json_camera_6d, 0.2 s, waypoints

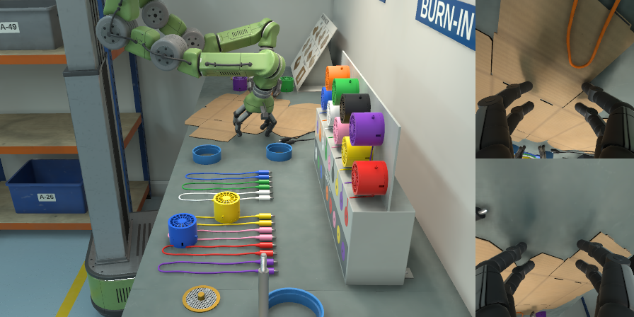R 46 -96 1552, -19 71 68, -97 -1 -26, 78, tips 17 -51 146, 18 43 146, -18 43 146, -18 -43 147. L 105 -263 1898, -6 99 10, 99 5 14, 76, tips 19 49 146, 18 -43 145, -18 -43 145, -18 43 145. Base. Camera 608, -2 -90 -43
{"right": {"position": [0.046, -0.096, 1.552], "rotation": [0.183, 0.701, -0.690, -0.965, -0.005, -0.261], "gripper": 0.078, "thumb": [0.017, -0.051, 0.146], "index": [0.018, 0.043, 0.146], "middle": [-0.018, 0.043, 0.146], "ring": [-0.018, -0.043, 0.147]}, "left": {"position": [0.105, -0.263, 1.898], "rotation": [-0.130, -0.111, 0.985, 0.990, 0.049, 0.136], "gripper": 0.076, "thumb": [0.019, 0.049, 0.146], "index": [0.018, -0.043, 0.145], "middle": [-0.018, -0.043, 0.145], "ring": [-0.018, 0.043, 0.145]}, "base": [0.000, 0.000, 0.000]}

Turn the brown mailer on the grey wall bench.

{"right": {"position": [0.041, -0.086, 1.555], "rotation": [0.147, 0.706, -0.693, -0.959, -0.070, -0.274], "gripper": 0.064, "thumb": [0.021, -0.036, 0.147], "index": [0.018, 0.043, 0.146], "middle": [-0.018, 0.043, 0.146], "ring": [-0.018, -0.043, 0.146]}, "left": {"position": [0.099, -0.248, 1.897], "rotation": [-0.136, -0.087, 0.987, 0.981, 0.125, 0.147], "gripper": 0.060, "thumb": [0.017, 0.034, 0.147], "index": [0.018, -0.043, 0.146], "middle": [-0.018, -0.043, 0.146], "ring": [-0.018, 0.043, 0.146]}, "base": [0.000, 0.000, 0.000]}
